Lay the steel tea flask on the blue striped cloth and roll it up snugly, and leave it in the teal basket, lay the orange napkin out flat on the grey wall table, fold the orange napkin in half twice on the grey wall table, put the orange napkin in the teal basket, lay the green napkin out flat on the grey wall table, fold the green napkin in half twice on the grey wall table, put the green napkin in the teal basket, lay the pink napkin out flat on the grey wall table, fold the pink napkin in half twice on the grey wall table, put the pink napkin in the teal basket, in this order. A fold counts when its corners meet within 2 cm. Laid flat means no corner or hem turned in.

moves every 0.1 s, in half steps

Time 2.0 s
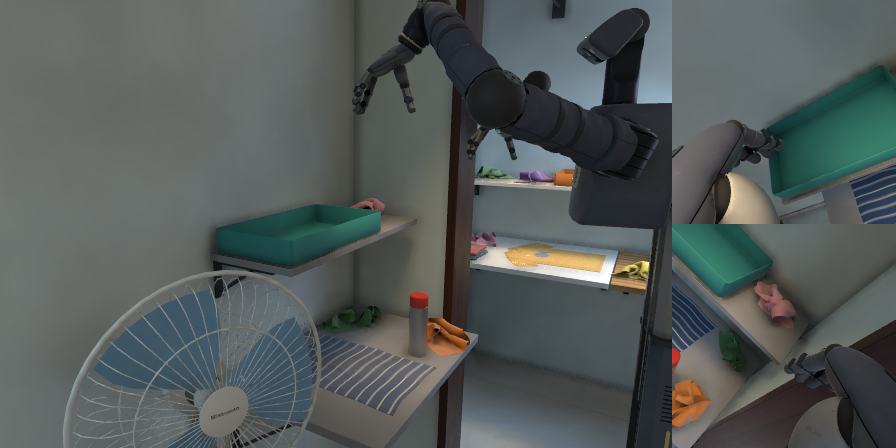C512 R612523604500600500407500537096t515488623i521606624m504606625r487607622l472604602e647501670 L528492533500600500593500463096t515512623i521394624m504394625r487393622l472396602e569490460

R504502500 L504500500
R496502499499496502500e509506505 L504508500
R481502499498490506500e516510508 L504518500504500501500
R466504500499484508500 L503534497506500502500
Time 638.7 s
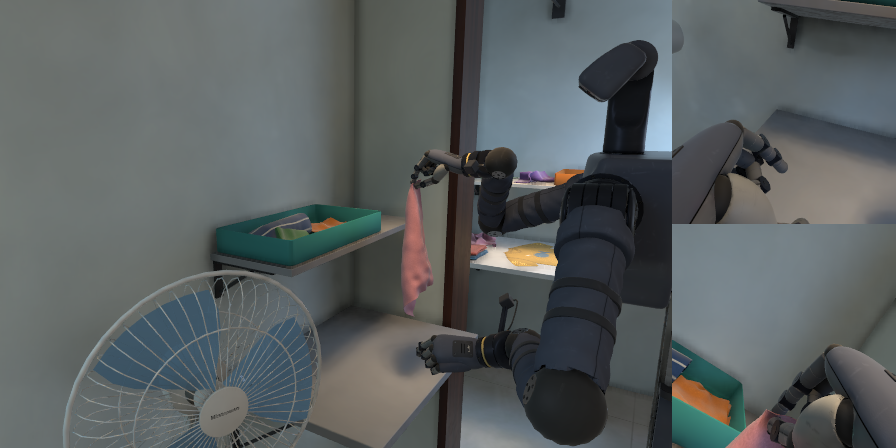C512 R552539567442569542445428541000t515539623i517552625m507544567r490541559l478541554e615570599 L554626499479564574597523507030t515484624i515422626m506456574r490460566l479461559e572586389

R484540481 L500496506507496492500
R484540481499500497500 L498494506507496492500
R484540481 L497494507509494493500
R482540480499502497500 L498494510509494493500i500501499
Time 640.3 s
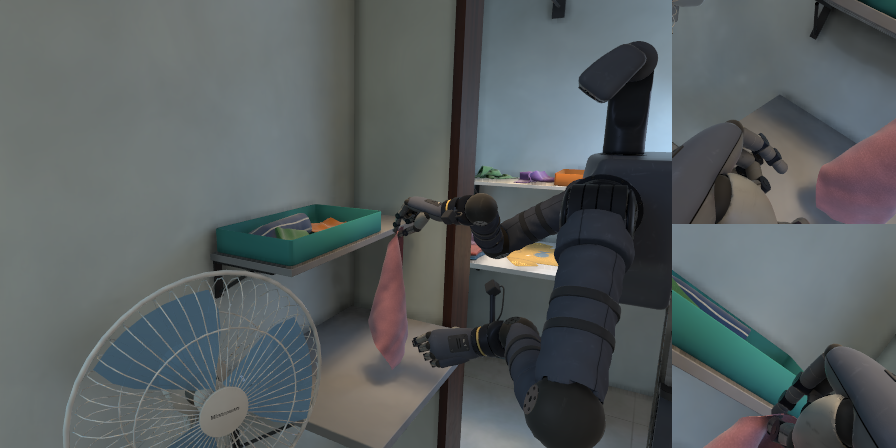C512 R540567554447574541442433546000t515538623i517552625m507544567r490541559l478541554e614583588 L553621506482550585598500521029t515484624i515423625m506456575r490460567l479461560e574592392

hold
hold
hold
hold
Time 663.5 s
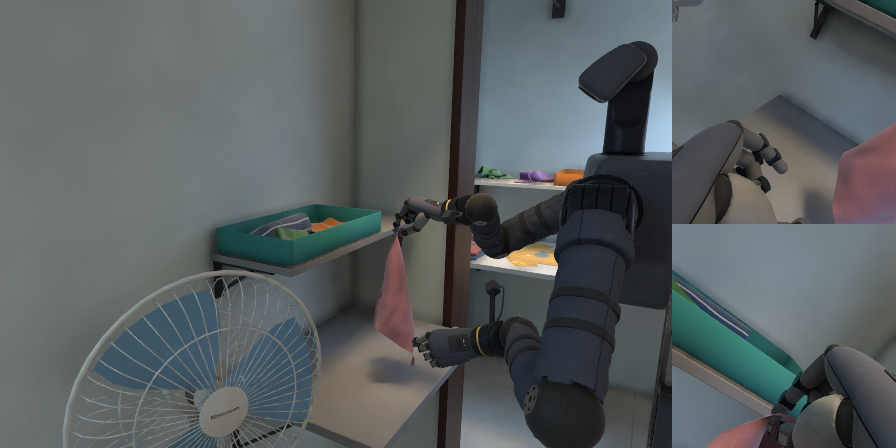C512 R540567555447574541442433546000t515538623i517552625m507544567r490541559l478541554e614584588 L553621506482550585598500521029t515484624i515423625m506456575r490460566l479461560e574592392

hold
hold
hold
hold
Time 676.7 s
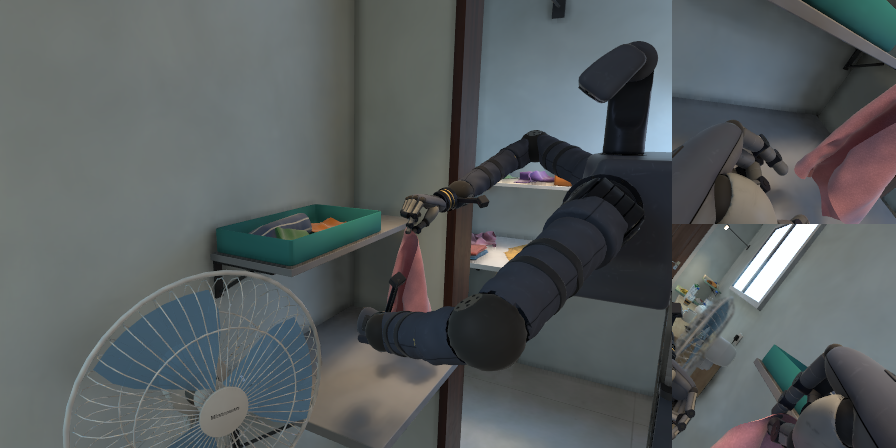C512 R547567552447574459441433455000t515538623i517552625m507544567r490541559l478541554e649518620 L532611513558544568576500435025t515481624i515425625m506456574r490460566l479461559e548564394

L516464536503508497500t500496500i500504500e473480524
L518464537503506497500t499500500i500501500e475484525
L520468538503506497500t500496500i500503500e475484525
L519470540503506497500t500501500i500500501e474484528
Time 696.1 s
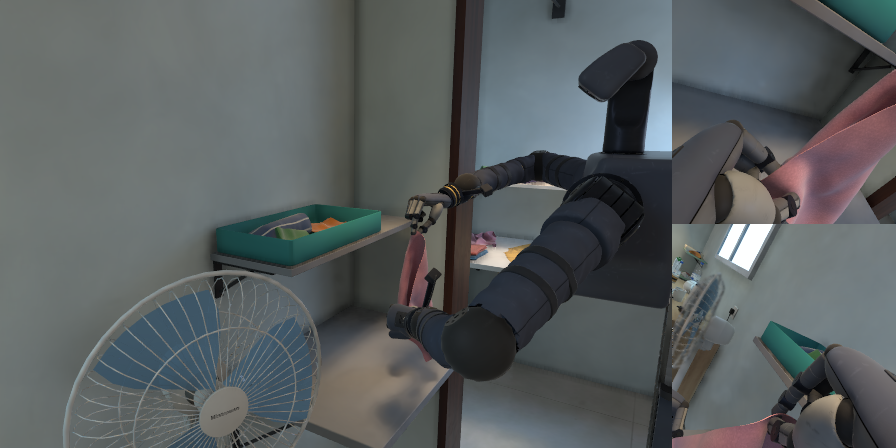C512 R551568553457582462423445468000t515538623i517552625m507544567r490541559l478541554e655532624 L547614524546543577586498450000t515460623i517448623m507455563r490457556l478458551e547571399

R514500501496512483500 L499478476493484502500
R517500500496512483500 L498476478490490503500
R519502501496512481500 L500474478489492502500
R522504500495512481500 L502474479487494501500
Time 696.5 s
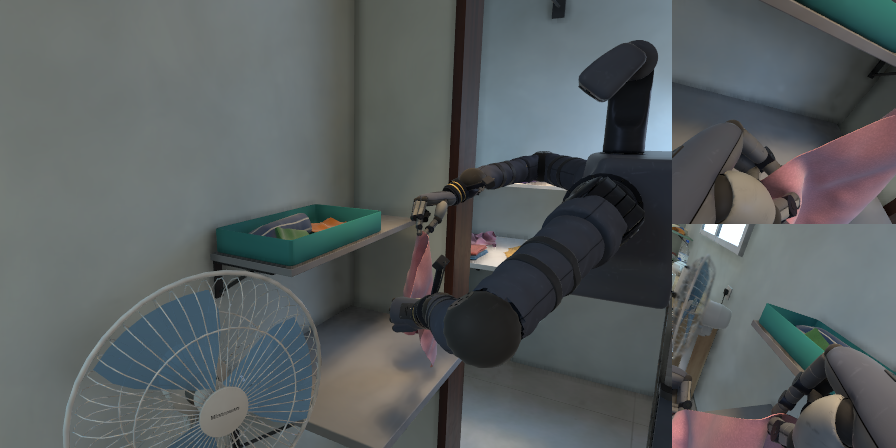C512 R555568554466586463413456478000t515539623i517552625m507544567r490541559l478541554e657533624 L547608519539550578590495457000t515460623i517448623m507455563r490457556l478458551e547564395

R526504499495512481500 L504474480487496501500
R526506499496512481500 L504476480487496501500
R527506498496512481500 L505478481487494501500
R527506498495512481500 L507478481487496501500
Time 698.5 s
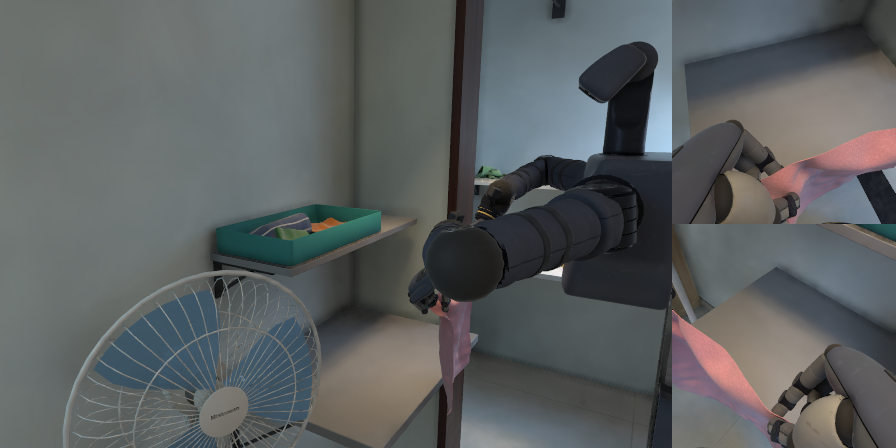C512 R586593548508588454405521524000t515539623i517552625m507544567r490541559l478541554e660536624 L558599502548584526580471447000t515460623i517448624m507455563r490457556l478458551e541542397

R517540496497510486500 L508510495487510501500
R511540498497510486500 L508512497488510504500
R507542498497508490500 L504514500492506505500
R504544500500506496500 L502518501493504506500
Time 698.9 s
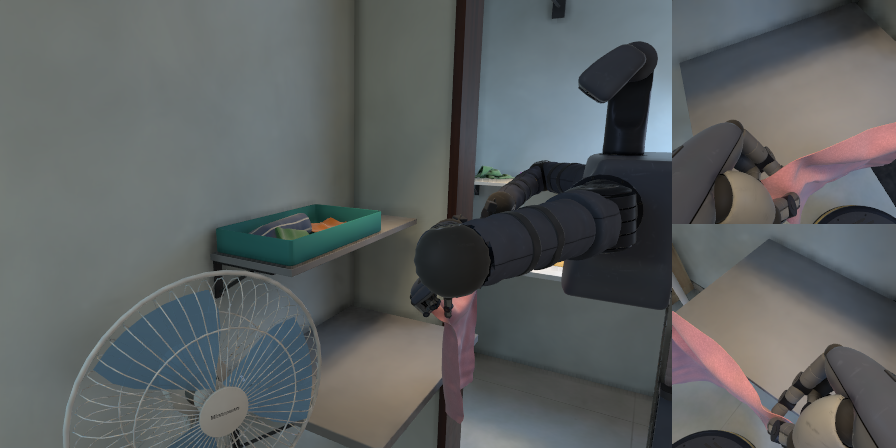C512 R588603547512586451409529530000t515539623i517552625m507544567r490541559l478541554e658540624 L559602502547587517577469445000t515460623i517448624m507455563r490457556l478458551e538543401

R503542499502506501500 L502526501497502507500
R501542498505504504500e494520500 L503536499501498509500
R501540498506504507500e493520497 L503540499503496510500
R500538500504504506500 L503542499503498510500
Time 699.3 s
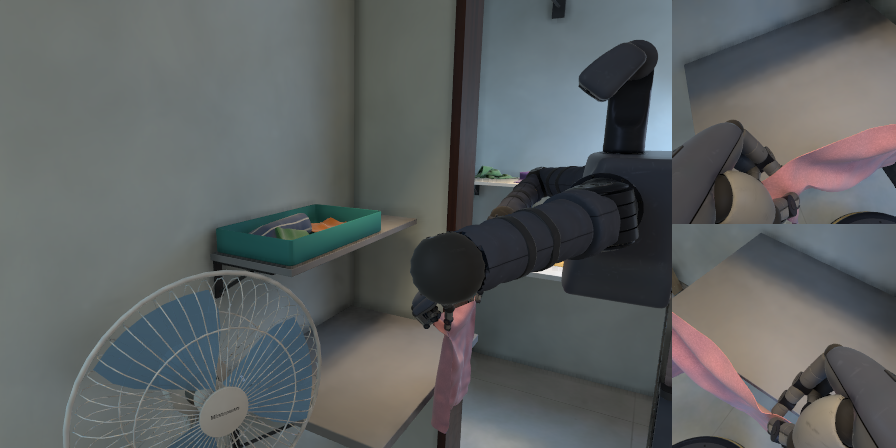C512 R588612547508588453409526534000t515539623i517552625m507544567r490541559l478541554e657545624 L559611502541590517580474446000t515460623i517448624m507455563r490457556l478458551e537546403

R503538499504502506500 L503544499503498510500
R502536501504502506500 L502542501503498508500
R502538501504504506500 L502542501502498507500
R501540498504504506500 L501542498501498509500
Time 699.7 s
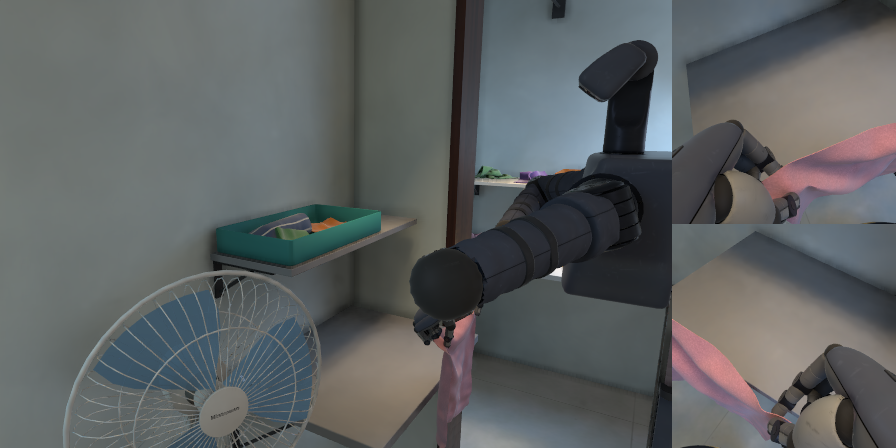C512 R589620547503590456409521536000t515539623i517552625m507544567r490541559l478541554e657552623 L559620502535592519582480446000t515460623i517448624m507455563r490457556l478458551e537552404

R501542498504502506500 L501544498501500509500
R502544501504504506500 L500544500502500507500
R500544500504504506500 L499542502502500507500e498520510
R500542500506502507500 L499540502502500507500
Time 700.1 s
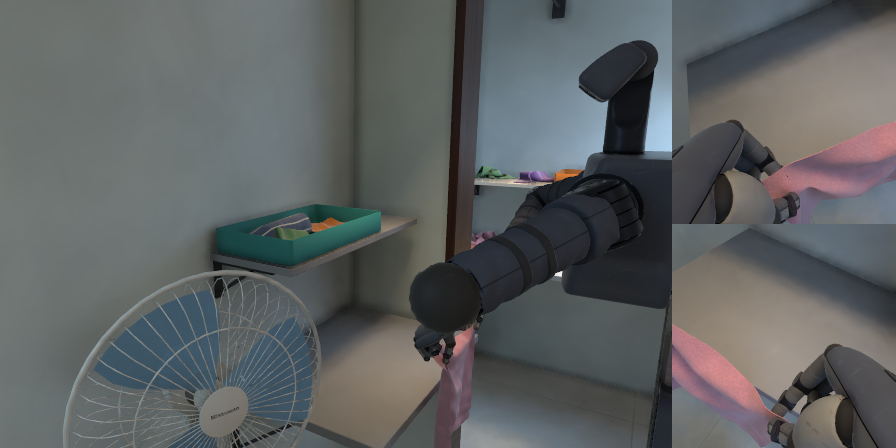C512 R588630547498591459409515539000t515539623i517552625m507544567r490541559l478541554e657559621 L559630502530593520583485446000t515460623i517448624m507455563r490457556l478458551e537557406

R500532500505502504500e496520494 L500534500500500506500
R499522502503502503500e495510496 L500524500
R500512500 L500512500
hold
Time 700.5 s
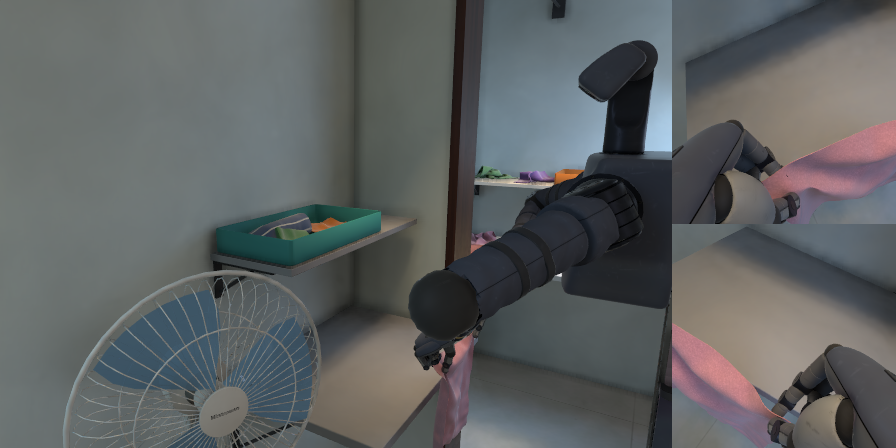C512 R588635548496592461409513540000t515539623i517552625m507544567r490541559l478541554e657563620 L559635502528594519583486446000t515460623i517448624m507455563r490457556l478458551e537560407

R500500500
hold
hold
hold
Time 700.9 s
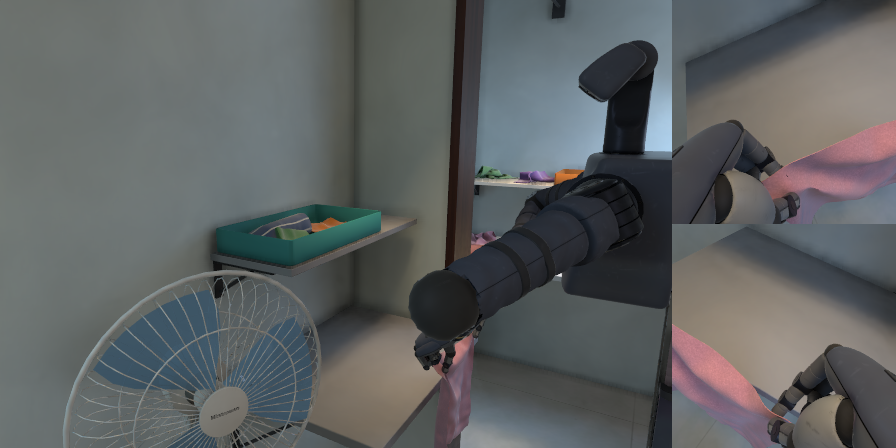C512 R588635548496592461409513540000t515539623i517552625m507544567r490541559l478541554e657563620 L559635502528594519583486446000t515460623i517448624m507455563r490457556l478458551e538560407

hold
hold
hold
hold
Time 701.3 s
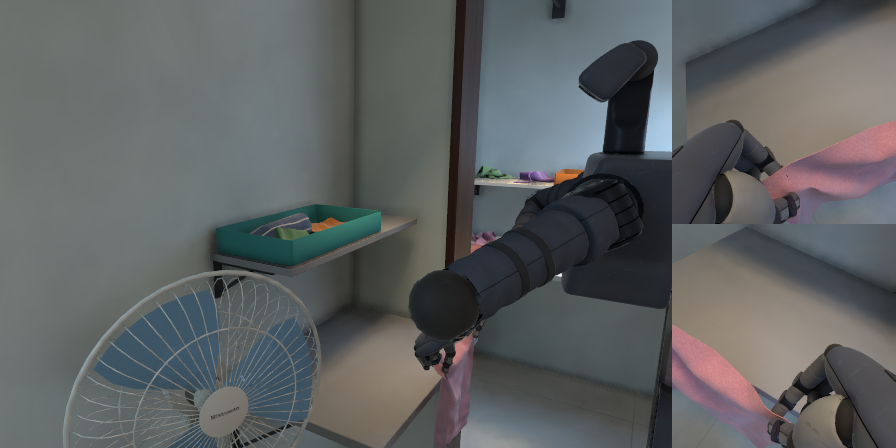C512 R588635548496592461409513540000t515539623i517552625m507544567r490541559l478541554e657563620 L559634502528594519583486446000t515460623i517448624m507455563r490457556l478458551e538560407

hold
hold
hold
hold
hold
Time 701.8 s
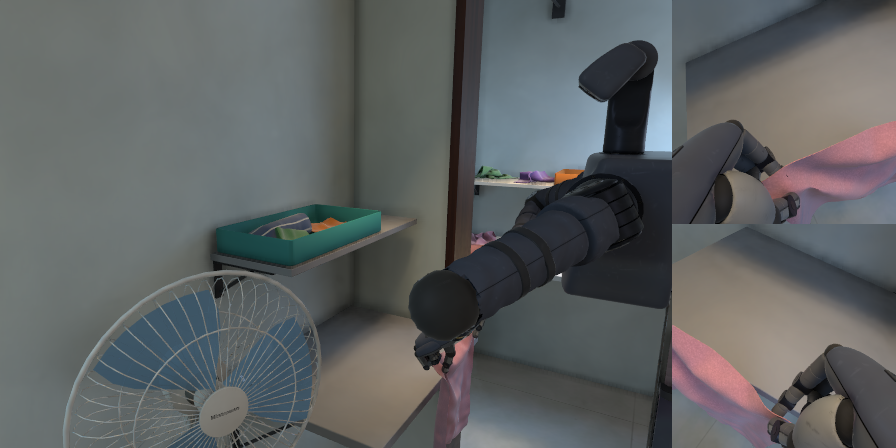C512 R588635548496592461409513540000t515539623i517552625m507544567r490541559l478541554e657563620 L559634502528594519583486446000t515460623i517448624m507455563r490457556l478458551e538560407

hold
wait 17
R497508503 L495508502
R491516507500502500500 L490516505
R485524511 L486524508499502502500
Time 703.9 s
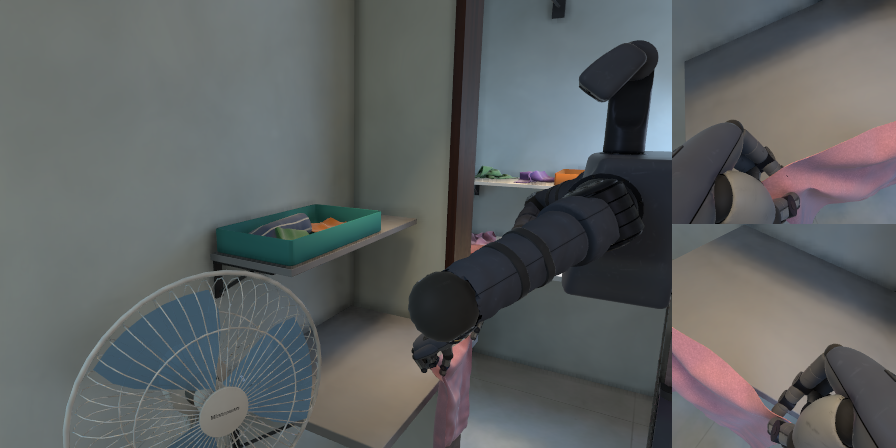C512 R587637549495592461410513541000t515539623i517552625m507544567r490541559l478541554e656563620 L557637502528594519583486446000t515460623i517448624m507455563r490457556l478458551e537561408

R479530515501502498500 L481530510
R476534518 L476532512
R476532518503502499500 L475530514502500501500
R474528518 L475528514
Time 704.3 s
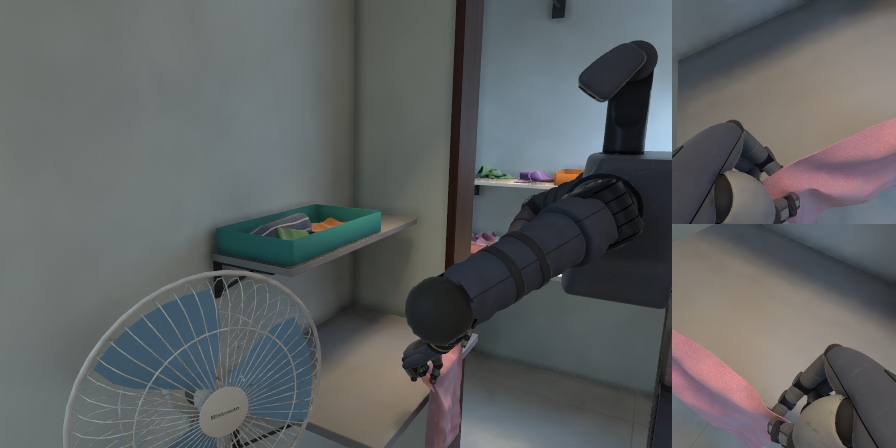C512 R581644552496592462410514542000t515539623i517552625m507544567r490541559l478541554e654566619 L552644505527594519583487445000t515460623i517448624m507455563r490457556l478458551e537564411

R472524521503502499500 L473526515500500500500
R470522521e475498497 L472522517e489500524
R468520522501500498500e474496496 L471520519e489498524
R467520524501500496500e476498495 L469518518499500497500e491502522
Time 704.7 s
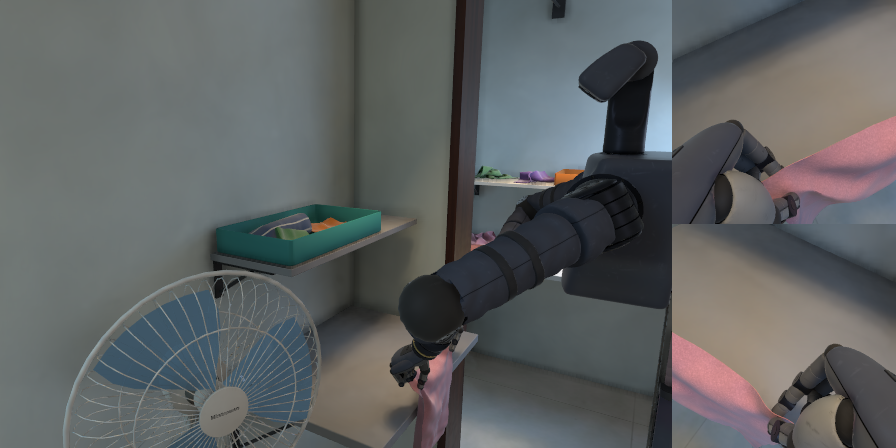C512 R575649557497593463411515542000t515539623i517552625m507544567r490541559l478541554e649566618 L546649509528594519583487445000t515460623i517448624m507455563r490457556l478458551e535565416

R467516524503502497500e476498495 L469516518e492502521
R467512524e476496495 L469512520
R465510523503500499500 L468510522500502500500
R465508523 L465508523
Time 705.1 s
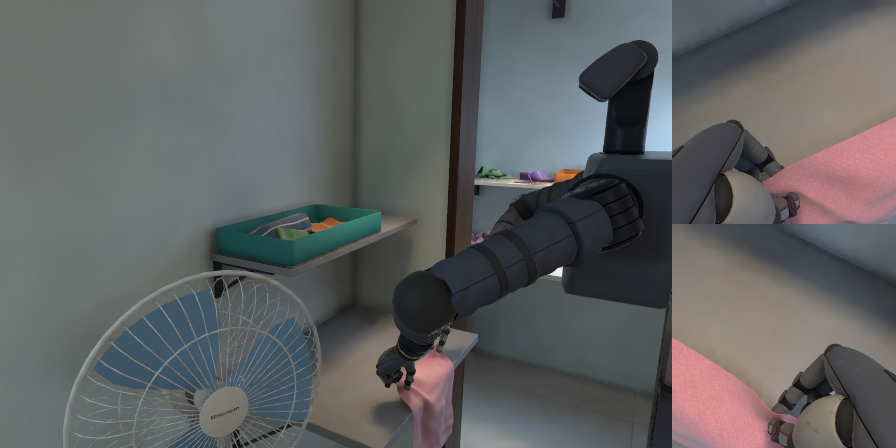C512 R567652563499593464411515543000t515539623i517552625m507544567r490541559l478541554e644565617 L539652514529594518582485444000t515460623i517448624m507455563r490457556l478458551e533565420

R463506522503502499500 L465508523
R463506524 L465506523498500499500
R463506522503500499500 L465504523
R465504523501500496500 L465504523
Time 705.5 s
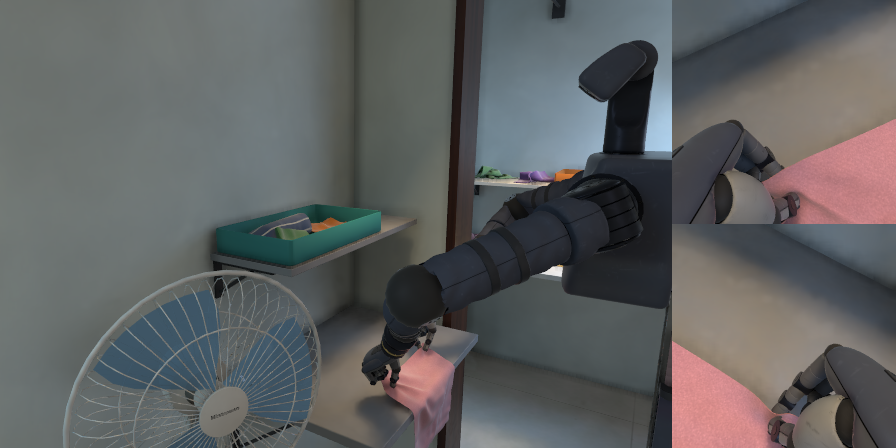C512 R559654568500594466412516544000t515539623i517552625m507544567r490541559l478541554e638564615 L531653519530594517582485444000t515460623i517448624m507455563r490457556l478458551e531564426

R463504524e467486491 L466504521500502500500
R463504524503500499500e469486492 L463502522
R463502524e471490491 L463502522e490488532
R465502523503502499500 L465504523
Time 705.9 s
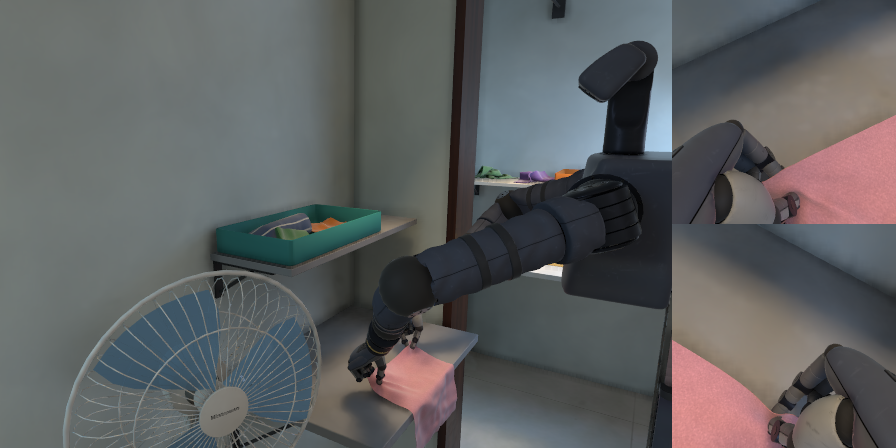C512 R551654573501594467412516544000t515539623i517552625m507544567r490541559l478541554e631562613 L523654524530594517581484444000t515460623i517448624m507455563r490457556l478458551e529562433

R465502525503502499500 L465502523500502500500
R463502522 L465502523
R463502524503502499500 L465500523
R463502524 L465502523
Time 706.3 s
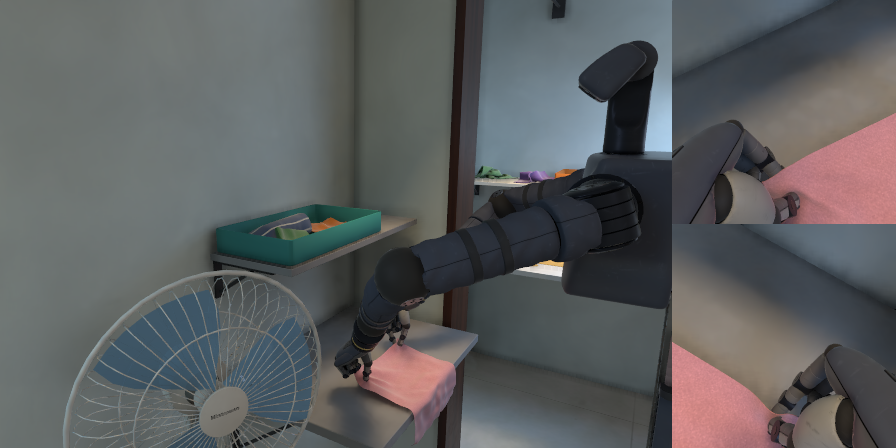C512 R542655578502595468413517546000t515539623i517552625m507544567r490541559l478541554e625561610 L515655529531594517581484443000t515460623i517448624m507455563r490457556l478458551e528561440

R463500522503500499500e468490483 L465502523
R465500523503500499500e468486483 L465502523500502500500
R465502525503502499500 L463500522
R463502524 L463500522
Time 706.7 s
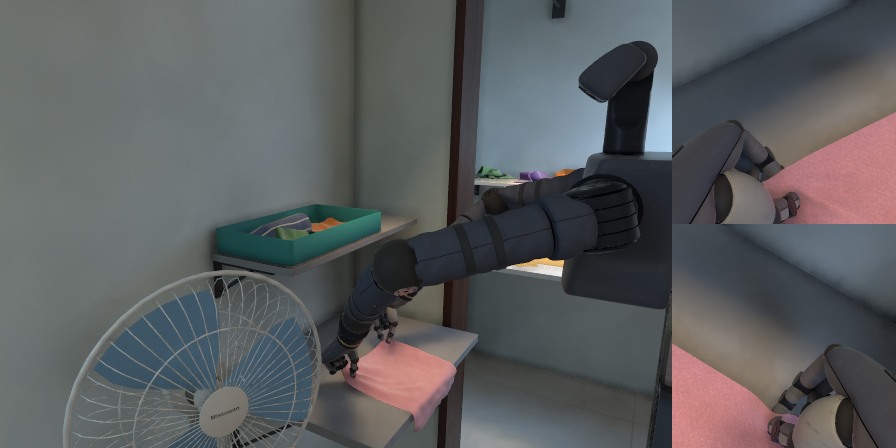C512 R534656584502595469413517547000t515539623i517552625m507544567r490541559l478541554e618559606 L507655534531594516580484442000t515460623i517448624m507455563r490457556l478458551e527559448

R463500522 L466500521e500492539
R471500519503500499500 L471498519
R482500514 L480498514
R492500505 L492502505
